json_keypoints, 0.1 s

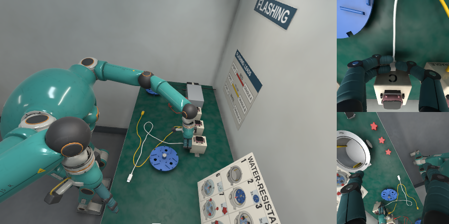R 337 -428 278, -1 0 -100, -90 43 0, 126, tips 0 -75 146, 12 74 147, -12 74 147. L 656 -29 30, 12 0 -99, 3 100 0, 5, tips 0 13 129, 12 -7 129, -12 -11 130. Base. Camera 499 -629 769, 4 76 -65, 99 3 10
{"right": {"points": [338.2, -427.0, 397.6, 403.3, -459.1, 277.3, 271.5, -396.1, 277.8], "thumb": [0.0, -74.9, 145.6], "index": [11.5, 73.7, 146.7], "middle": [-11.5, 73.6, 146.7]}, "left": {"points": [641.5, -28.2, 149.5, 656.0, -16.0, 30.3, 655.3, -41.3, 30.3], "thumb": [0.0, 13.1, 128.8], "index": [11.5, -7.5, 129.4], "middle": [-11.5, -11.2, 130.4]}, "base": [0.0, 0.0, 0.000]}

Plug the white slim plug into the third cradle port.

{"right": {"points": [338.4, -427.1, 397.3, 403.6, -459.1, 277.1, 271.8, -396.1, 277.6], "index": [11.5, 73.6, 146.8]}, "left": {"points": [641.3, -28.3, 149.5, 655.4, -18.8, 30.3, 654.8, -38.8, 30.3], "thumb": [0.0, 8.1, 124.8], "index": [11.5, -6.0, 127.0], "middle": [-11.5, -7.2, 127.0]}, "base": [-0.1, 0.0, 0.000]}
